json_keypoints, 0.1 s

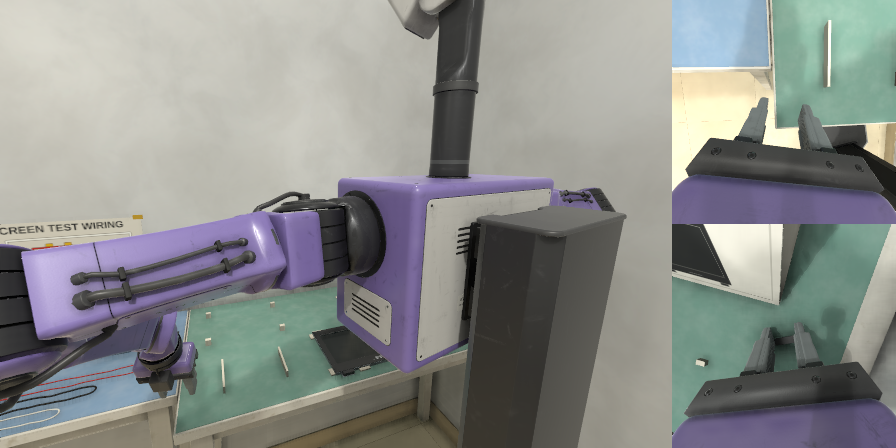R 370 -576 21, 40 10 -91, 25 -97 1, 30. L 362 400 75, 40 -16 -90, -37 -93 0, 44. Base. Camera -275 425 538, 82 -53 -21, -54 -84 1
{"right": {"points": [322.8, -587.3, 130.7, 364.0, -551.7, 21.0, 376.4, -600.0, 21.3]}, "left": {"points": [314.6, 419.1, 183.8, 350.2, 370.7, 75.2, 374.0, 429.8, 75.3]}, "base": [0.0, 0.0, 0.000]}

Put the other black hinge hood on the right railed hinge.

{"right": {"points": [322.9, -587.3, 137.7, 364.6, -554.2, 27.8, 375.9, -597.6, 28.2]}, "base": [-0.1, 0.0, 0.000]}
